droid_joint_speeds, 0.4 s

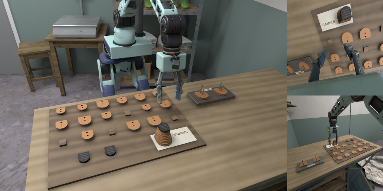R joints -5 44 -7 70 6 60 -2, 668 15 933, 10 0 -99, 1 -100 0, 69. Torso joints 314. Base. Camera 1287 -323 1407, -78 29 -56, 33 94 2

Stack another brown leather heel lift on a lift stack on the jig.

[0.26, 0.49, 0.01, -0.67, 0.01, 0.41, -0.19, 0.50, 0.000, 0.000, 0.000, 0.000]
